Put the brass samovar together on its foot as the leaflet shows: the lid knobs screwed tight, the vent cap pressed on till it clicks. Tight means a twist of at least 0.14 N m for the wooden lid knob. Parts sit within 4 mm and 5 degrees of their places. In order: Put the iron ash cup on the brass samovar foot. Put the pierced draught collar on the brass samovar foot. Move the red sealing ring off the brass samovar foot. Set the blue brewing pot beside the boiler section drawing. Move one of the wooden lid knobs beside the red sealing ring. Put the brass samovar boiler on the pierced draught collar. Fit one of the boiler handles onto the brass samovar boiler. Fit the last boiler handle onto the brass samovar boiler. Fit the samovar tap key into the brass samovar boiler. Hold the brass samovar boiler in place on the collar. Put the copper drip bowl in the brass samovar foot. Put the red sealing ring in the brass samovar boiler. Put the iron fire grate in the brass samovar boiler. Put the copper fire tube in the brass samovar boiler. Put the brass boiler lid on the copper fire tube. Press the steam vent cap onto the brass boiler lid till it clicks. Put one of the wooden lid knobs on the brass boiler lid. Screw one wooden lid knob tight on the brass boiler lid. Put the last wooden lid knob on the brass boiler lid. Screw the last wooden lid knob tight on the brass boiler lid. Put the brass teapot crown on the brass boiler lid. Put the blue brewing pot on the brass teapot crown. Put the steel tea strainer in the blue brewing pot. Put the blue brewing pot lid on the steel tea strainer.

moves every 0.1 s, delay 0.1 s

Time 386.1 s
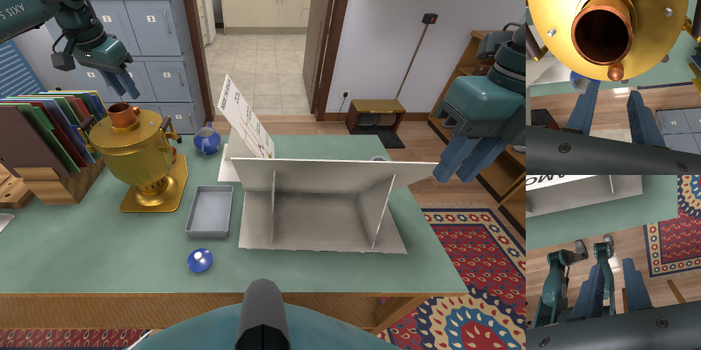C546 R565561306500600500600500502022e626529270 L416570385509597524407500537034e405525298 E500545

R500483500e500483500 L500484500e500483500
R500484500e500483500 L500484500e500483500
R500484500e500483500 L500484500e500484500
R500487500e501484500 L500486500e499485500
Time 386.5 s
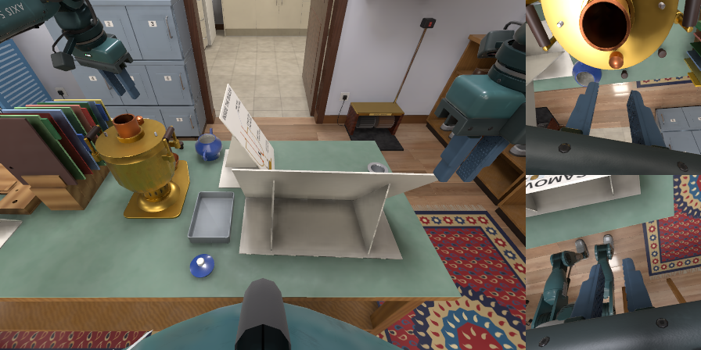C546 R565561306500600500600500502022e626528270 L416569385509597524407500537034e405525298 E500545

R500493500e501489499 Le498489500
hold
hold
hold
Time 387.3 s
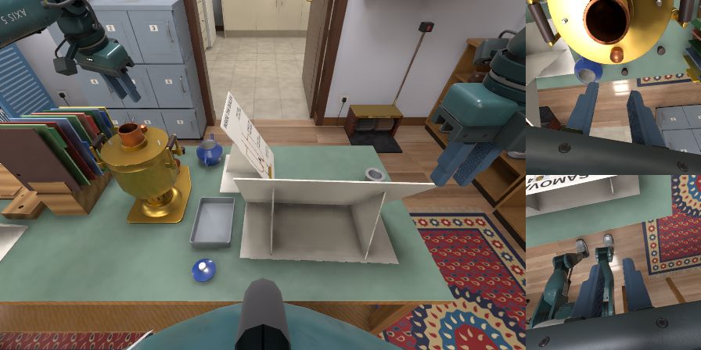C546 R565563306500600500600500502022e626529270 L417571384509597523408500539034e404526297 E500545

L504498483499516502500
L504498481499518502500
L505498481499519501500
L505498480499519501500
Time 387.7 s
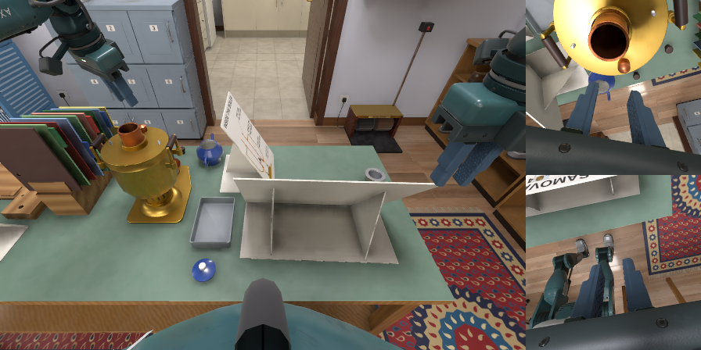C546 R565563306500600500600500502022e626529270 L419570376512597519420498561034e397525292 E500545

L505498480499518502500
L505498481499518502500
L504498481498518501500
L504498480498519501500
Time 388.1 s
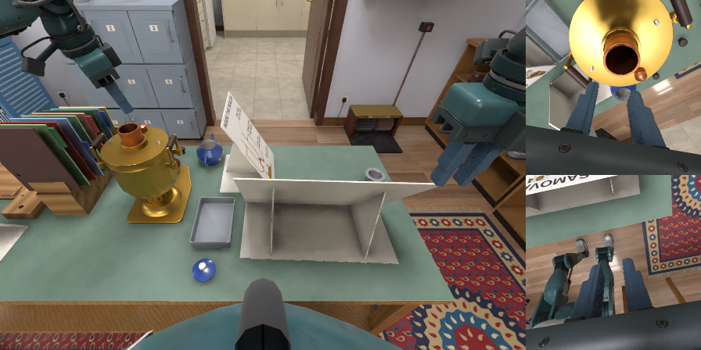C546 R565563306500600500600500502022e626529270 L421570369514598515437497578034e394525289 E500545

L504498480499519502500
L504498481499518502500
L504498481499518502500
L505498481499518501500
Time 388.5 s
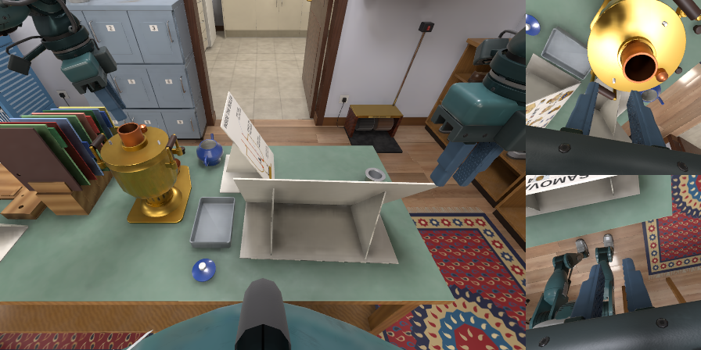C546 R565563306500600500600500502022e626529270 L423569360515598509464497593034e389525285 E500545

L504498481499519501500
L504498480499518502500
L504498480499518502500
L504498481499518502500
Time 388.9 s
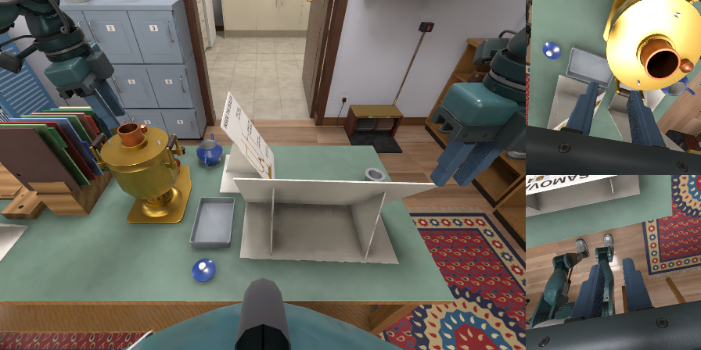C546 R565563306500600500600500502022e626529270 L425568351514599504491497600034e386525281 E500545

L504498482500519502500
L504498481500519501500
L504497481500518501500
L503498481500518502500e495497493
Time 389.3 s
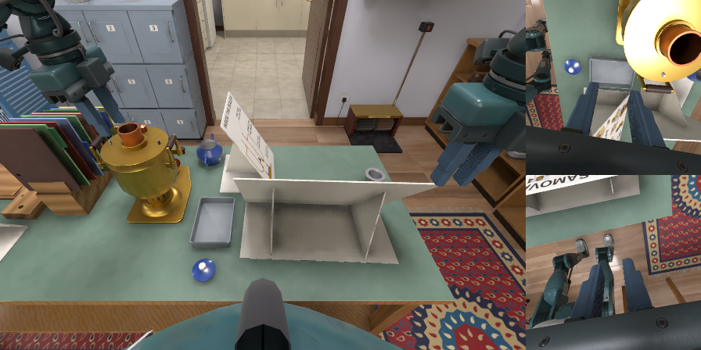C546 R565563306500600500600500502022e626529270 L426567344513599501516497599034e384526279 E500545

L504498481500518502500e495495492
L504498481500518501500e495499493
L504498481500519501500
L503498481500519502500
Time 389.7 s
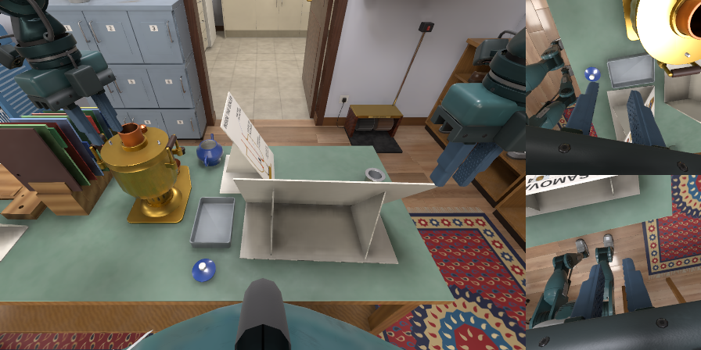C546 R565563306500600500600500502022e626529270 L428566336510599498542497591034e382525276 E500545

L503498481501518502500
L504498482501518501500
L504498482501518501500
L504498481501518501500
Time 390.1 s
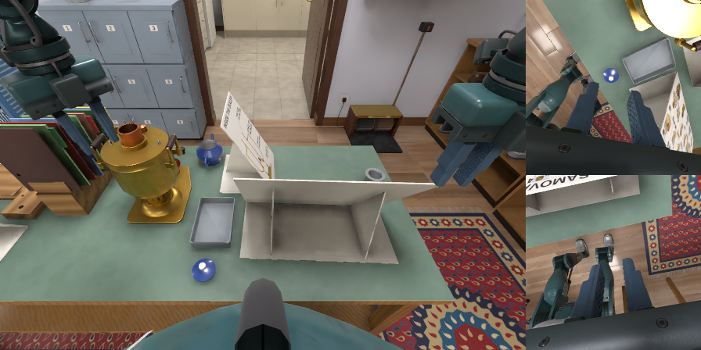C546 R565563306500600500600500502022e626529270 L430565328507600497565497576034e380525273 E500545

L504498481501518502500
L504498482501518502500
L504498482501518501500
L503498482500519501500
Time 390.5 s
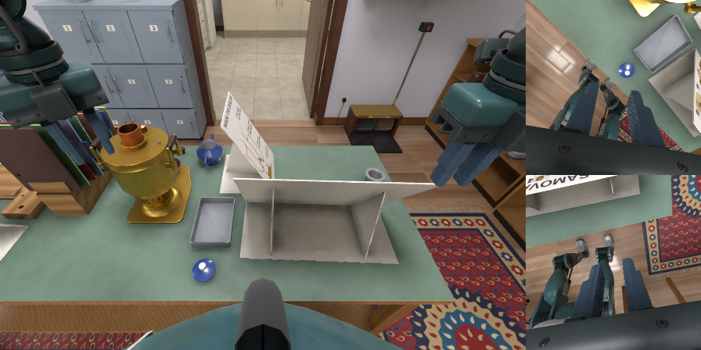C546 R565563306500600500600500502022e626529270 L432564319504600498585498553034e377526269 E500545

L503497482501519501500e497497493
L504497482501518501500
L504498481501518501500
L504498482501518501500
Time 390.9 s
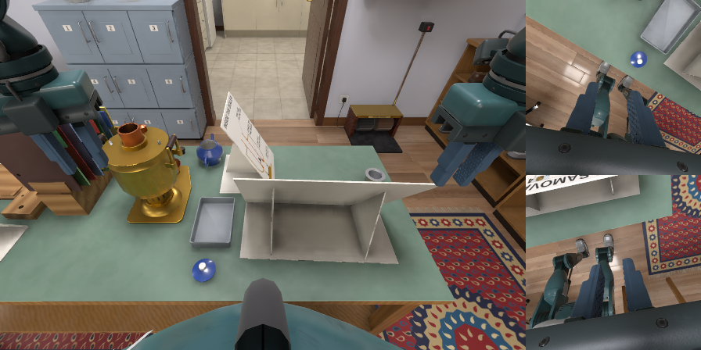C546 R565563306500600500600500502022e626529270 L433564312502600499595498531034e376526267 E500545

L504498483501517501500
L503498486501514501500
L502499490500510501500
L501499495500506500500
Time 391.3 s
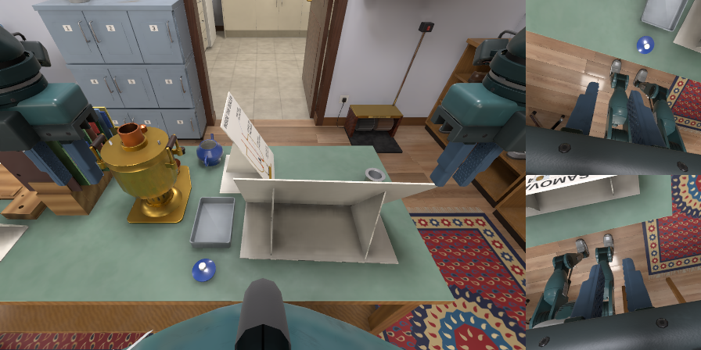C546 R565563306500600500600500502022e626529270 L435563305500600500600500504034e375526264 E500545

L500500498500502500500
hold
hold
hold
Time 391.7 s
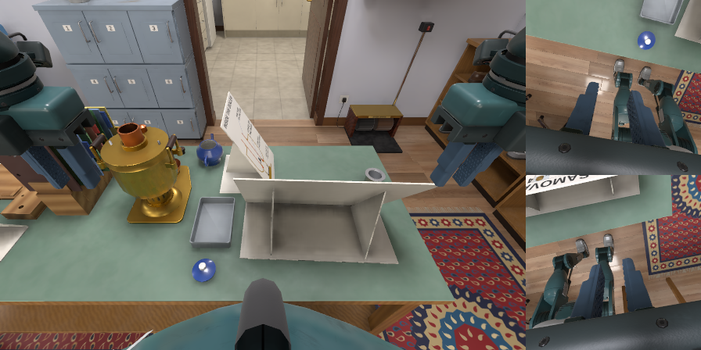C546 R565563306500600500600500502022e626529270 L435563304500600500600500501034e375526264 E500545

B499498500
B499496500
R500500500 L501500500 B499493500
B499490500
B498486500
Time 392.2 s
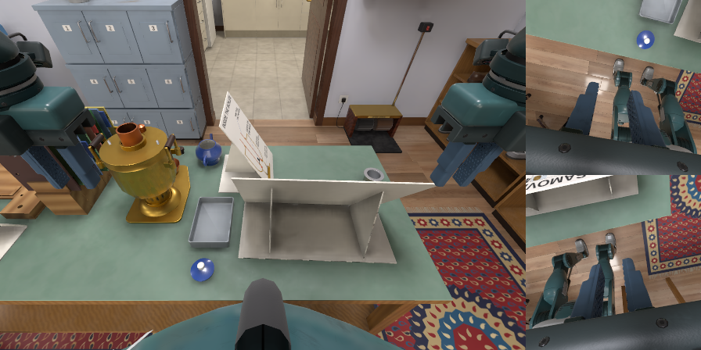C546 R565563306500600500600500502022e626529270 L435563304500600500600500501034e375526264 E500545

B497484500
B497481500
B497478500
B497476500
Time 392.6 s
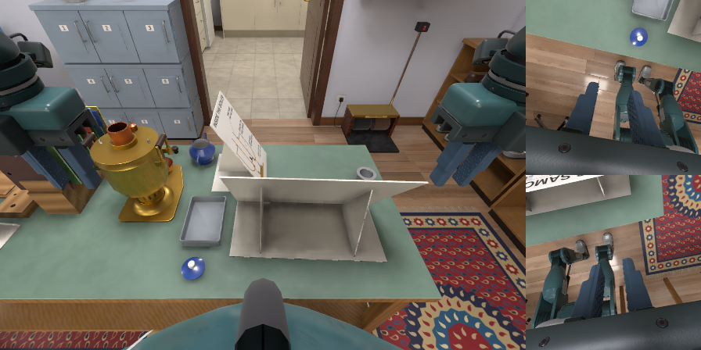C546 R565563306500600500600500502022e626529270 L435563304500600500600500501034e375526264 E500545

B496474500
B495472500
B495469500
B495468500
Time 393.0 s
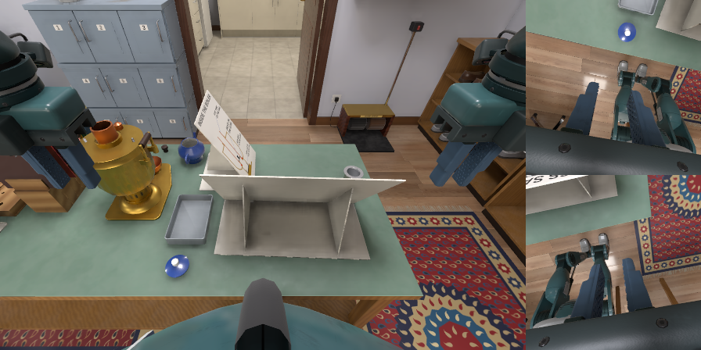C546 R565563306500600500600500502022e628529270 L435563304500600500600500501034e377526264 E500545

B495466500
B495464500
B494463500
B494462500
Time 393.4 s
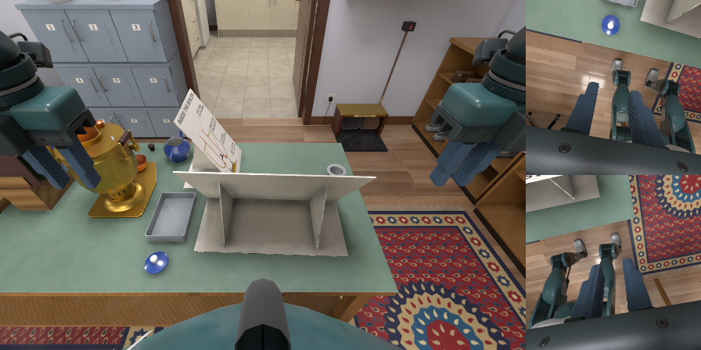C546 R565563306500600500600500502022e626529270 L435563304500600500600500501034e375526264 E500545

B494461500
B494460500
B494460500
B494460500
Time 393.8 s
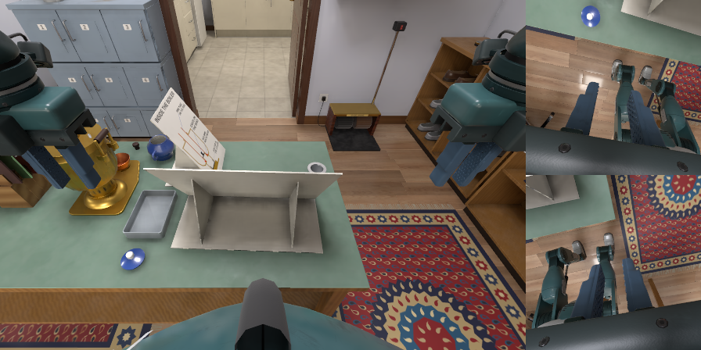C546 R565563306500600500600500502022e626529270 L435563304500600500600500501034e375526264 E500545

B494460500
B493460500
B493460500
B494461500
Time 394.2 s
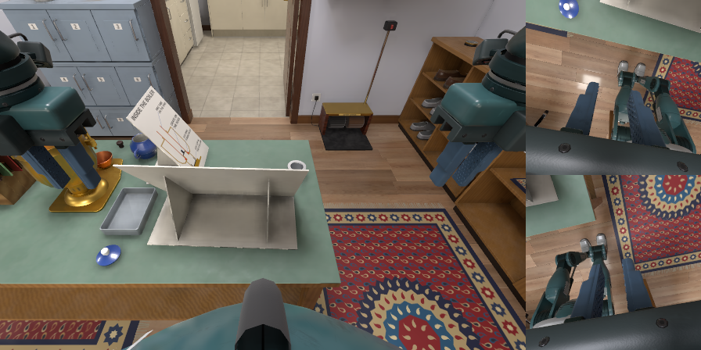C546 R565563306500600500600500502022e626529270 L435563304500600500600500501034e375526264 E500545

B495462500
B495463500
B494465500
B494467499
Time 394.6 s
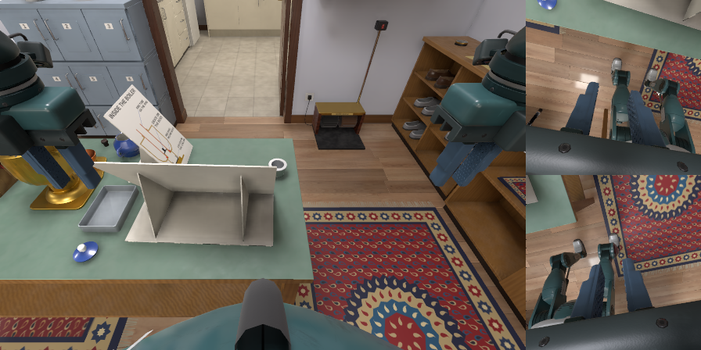C546 R565563306500600500600500502022e626529270 L435563304500600500600500501034e375526264 E500545

B495468499
B496469500
B496472501
B496475500
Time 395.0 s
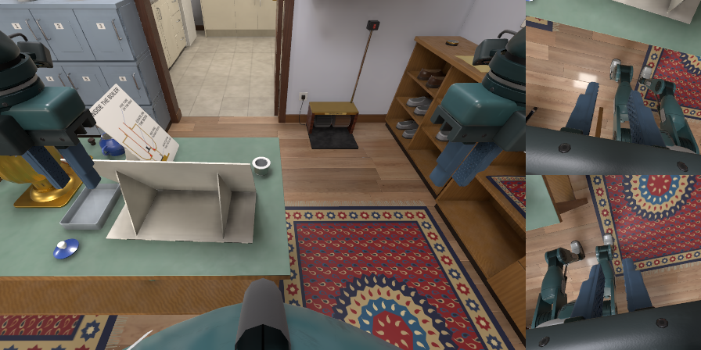C546 R565563306500600500600500502022e627529270 L435563304500600500600500501034e376526264 E500545

B496477500
B497479500
B497482500
B498485500
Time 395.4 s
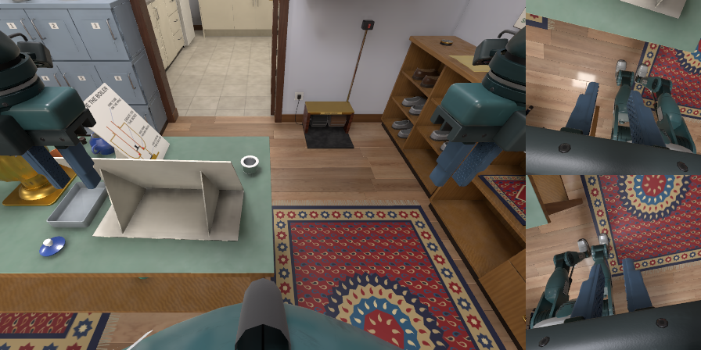C546 R565563306500600500600500502022e627529270 L435563304500600500600500501034e375526264 E500545

L499500500 B498488500
B499490500
B499493500
hold
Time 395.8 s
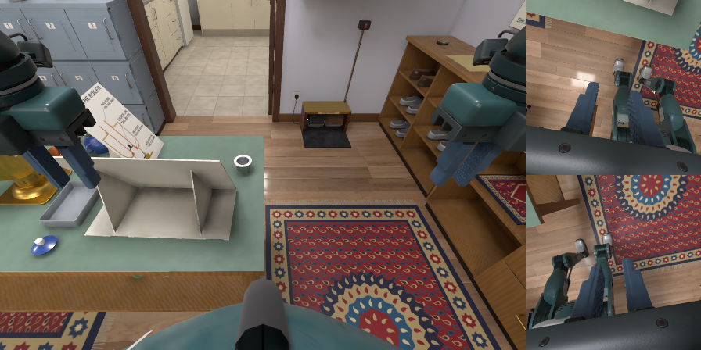C546 R565563306500600500600500502022e626529270 L435563304500600500600500501034e375526264 E500545

B500499501
B500498503
B500495506
B500493510
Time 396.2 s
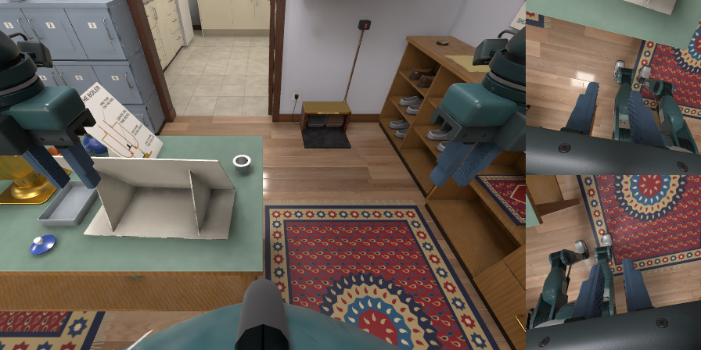C546 R565563306500600500600500502022e627529270 L435563304500600500600500501034e375526264 E500545

B500490515
B500488518
B500486521
B500484525
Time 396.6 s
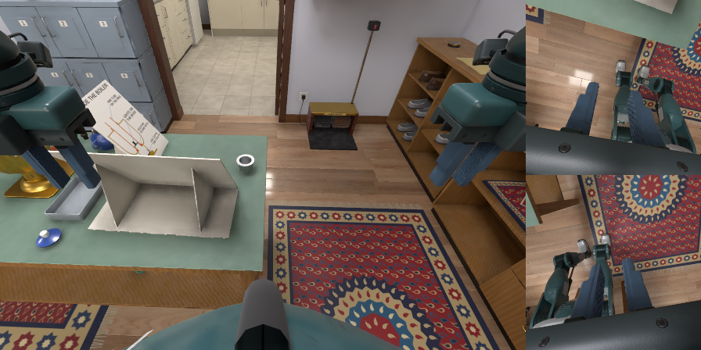C546 R565563306500600500600500502022e626529270 L435563304500600500600500501034e375526264 E500545

B500481529
B500479532
B501478534
B501476537
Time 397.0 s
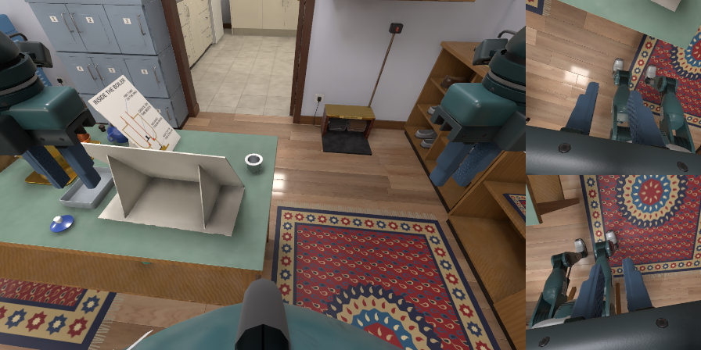C546 R565563306500600500600500502022e626529270 L435563304500600500600500501034e375526264 E500545

B501473541
B501471544
B501470546
B501469548
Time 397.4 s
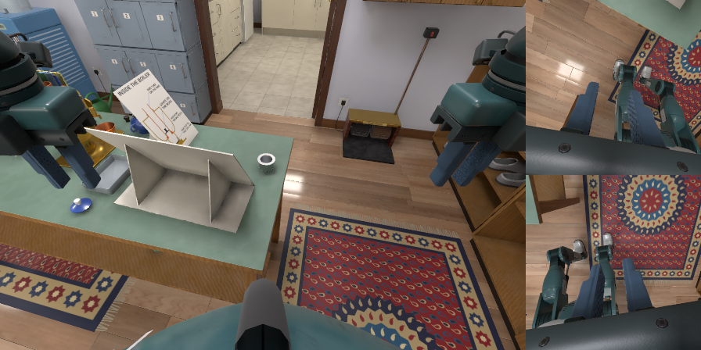C546 R565563306500600500600500502022e626529270 L435563304500600500600500501034e375526264 E500545

B501467551
B501465553
B502464555
B502463556
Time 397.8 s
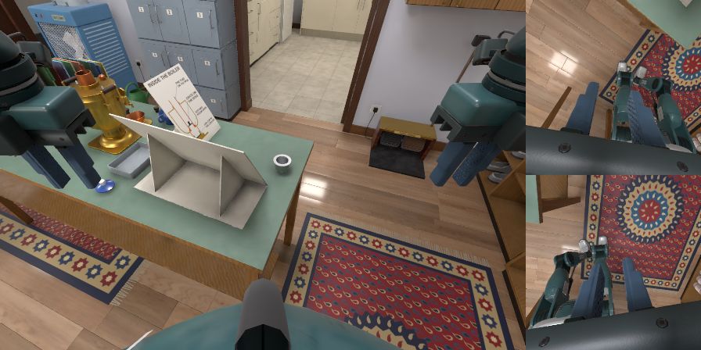C546 R565563306500600500600500502022e626529270 L435563304500600500600500501034e375526264 E500545

B502462558
B502461559
B502461561
B502460561
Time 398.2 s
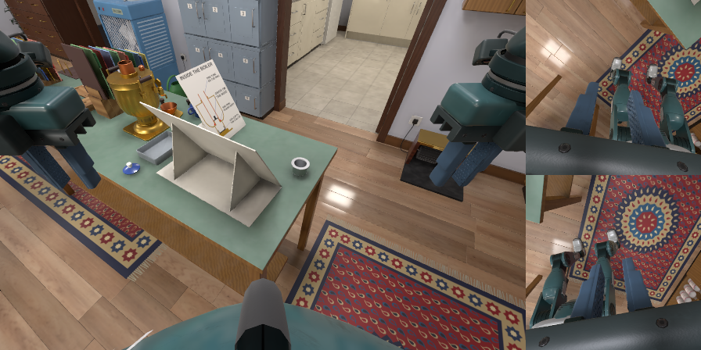C546 R565563306500600500600500502022e626529270 L435563304500600500600500501034e375526264 E500545

B502460562
B502459562
B502459563
B502459563
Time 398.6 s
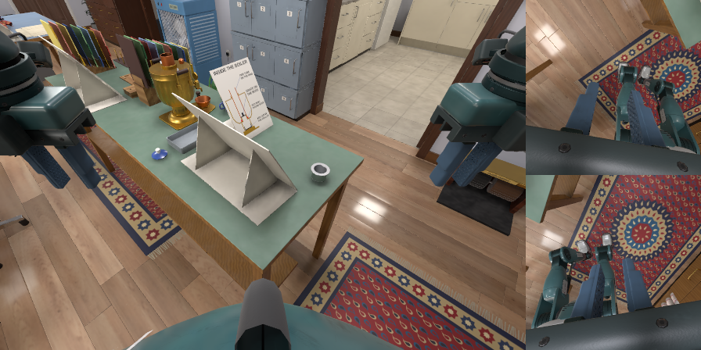C546 R565563306500600500600500502022e626529270 L435563304500600500600500501034e375526264 E500545

B502460562
B502460562
B502460562
B502460561
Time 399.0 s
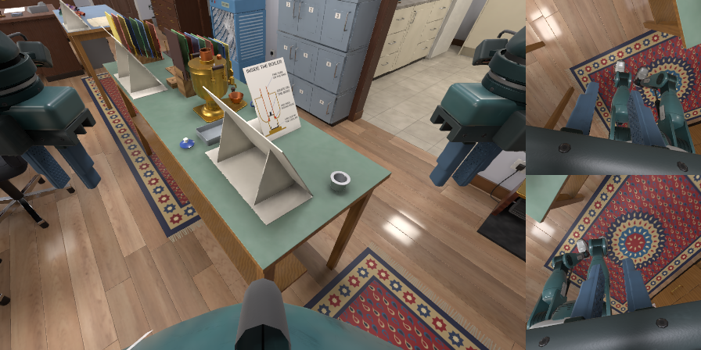C546 R565563306500600500600500502022e627529273 L435563304500600500600500501034e376526261 E500545

B502460560
B502462558
B501463557
B501464555
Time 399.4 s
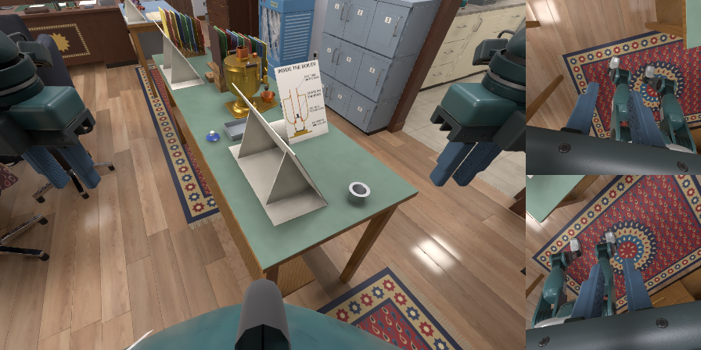C546 R565563306500600500600500502022e627529273 L435563304500600500600500501034e376526261 E500545

B501465554
B502466551
B502468549
B501470547
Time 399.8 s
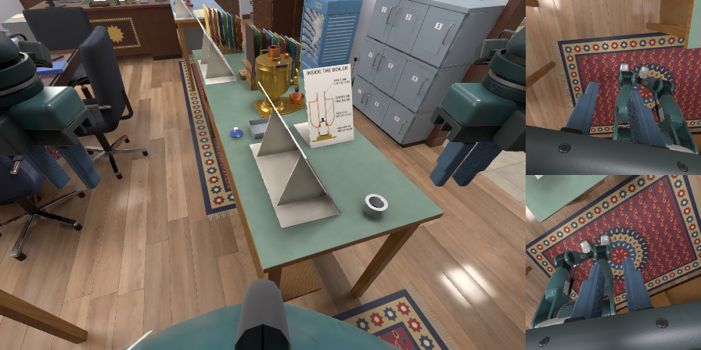C546 R565563306500600500600500502022e627529272 L435563304500600500600500501034e375526262 E500545

B501471545
B501473542
B501475539
B500477535
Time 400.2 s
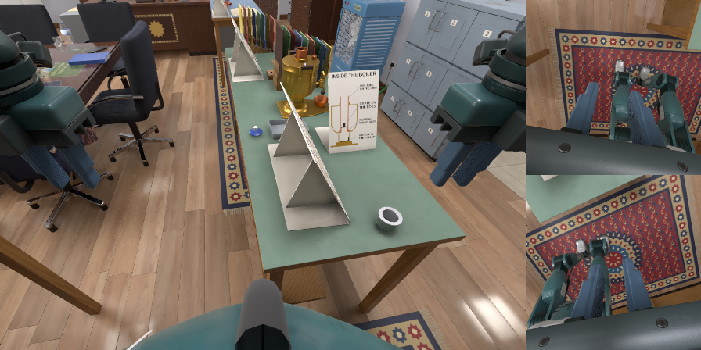C545 R565563306500600500600500502022e626529270 L435563304500600500600500501034e375526264 E500545

B500478532
B500480529
B500483526
B500486523
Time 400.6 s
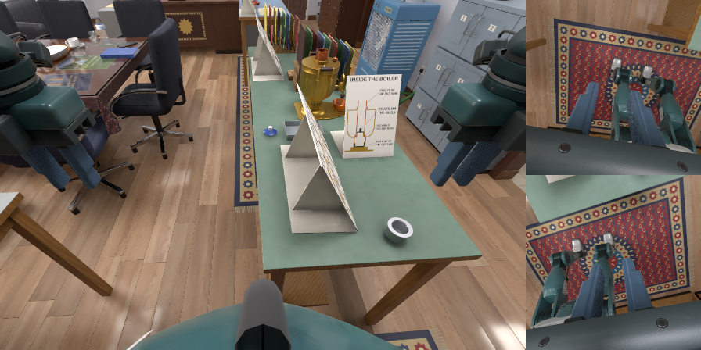C545 R565563306500600500600500502022e626529270 L435563304500600500600500501034e375526264 E500545

B501488519
B500490515
B500492512
B500494509
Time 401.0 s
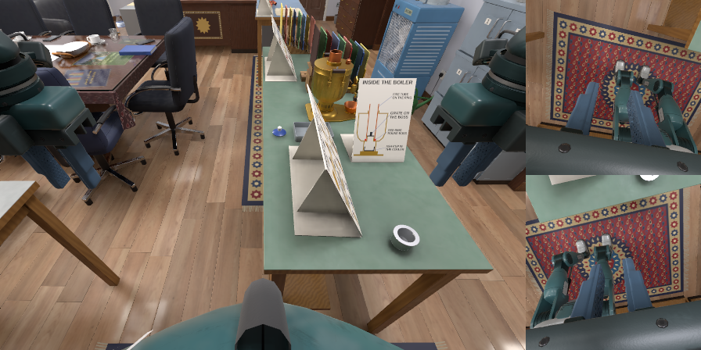C546 R565563306500600500600500502022e626529270 L435563304500600500600500501034e375526264 E500545

hold
hold
B500498500
B500496501
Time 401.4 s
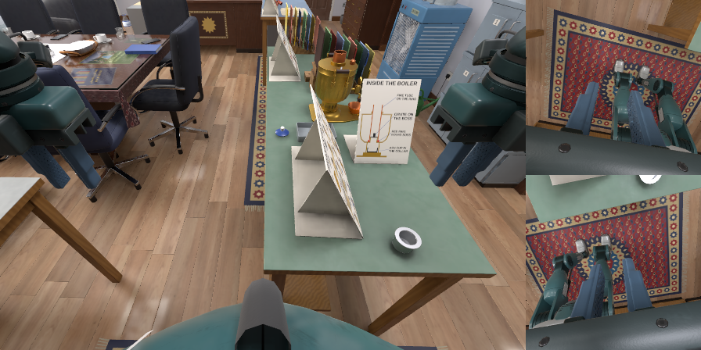C546 R565563306500600500600500502022e626529270 L435563304500600500600500501034e375526264 E500545

B500493500
B500491500
B500488500
B500486500
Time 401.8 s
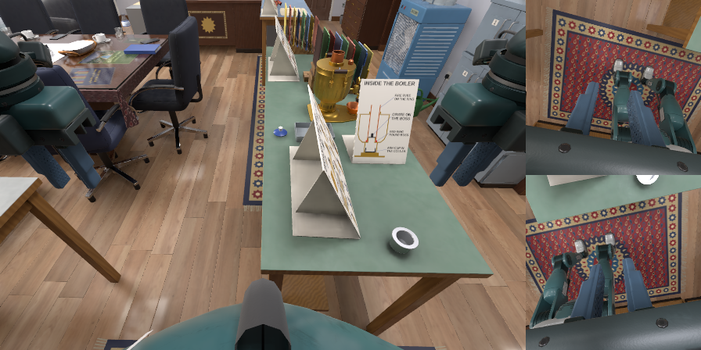C546 R565563306500600500600500502022e626529270 L435563304500600500600500501034e375526264 E500545

B500484500
B500482500
B500480500
B500478500
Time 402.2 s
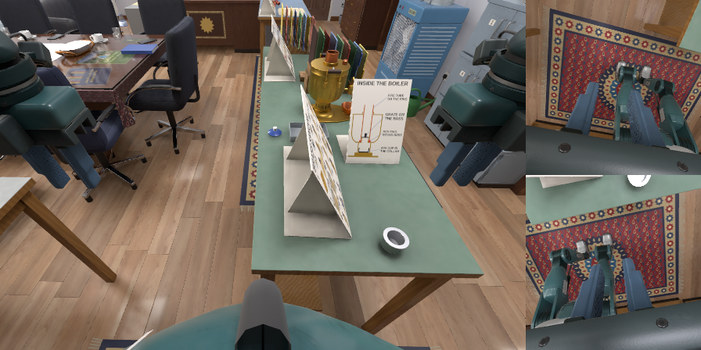C546 R565563306500600500600500502022e626529270 L435563304500600500600500501034e375526264 E500545

B500476500
B500475500
B500473500
B500471500
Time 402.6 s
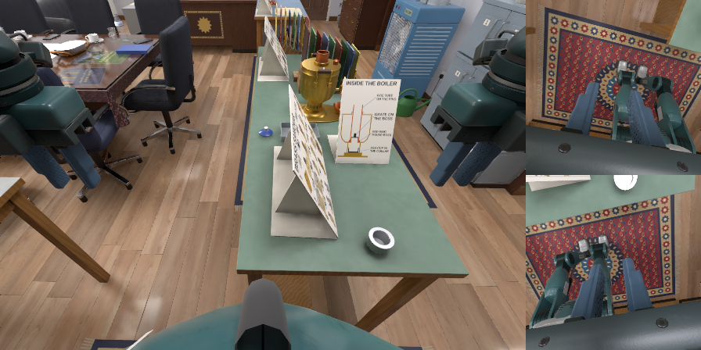C546 R565563306500600500600500502022e626529270 L435563304500600500600500501034e375526264 E500545

B500469500
B500467500
B500466500
B500465500
